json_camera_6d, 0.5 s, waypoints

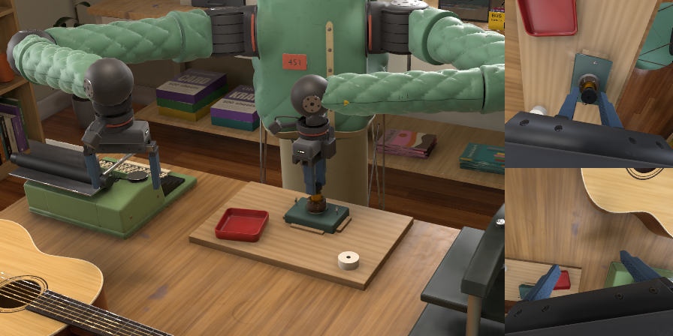R -244 27 1518, 7 88 47, -99 0 16, 110. L 138 36 1704, 8 88 47, 52 -44 73, 36. Camera 949, -7 -88 -47
{"right": {"position": [-0.244, 0.027, 1.518], "rotation": [-0.145, 0.476, -0.867, -0.987, -0.003, 0.163], "gripper": 0.110}, "left": {"position": [0.138, 0.036, 1.704], "rotation": [-0.850, -0.188, 0.492, 0.522, -0.436, 0.733], "gripper": 0.036}}

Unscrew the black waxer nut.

{"right": {"position": [-0.245, 0.027, 1.518], "rotation": [-0.145, 0.476, -0.867, -0.987, -0.005, 0.163], "gripper": 0.110}, "left": {"position": [0.138, 0.036, 1.705], "rotation": [0.084, -0.474, 0.876, 0.993, -0.031, -0.111], "gripper": 0.036}}
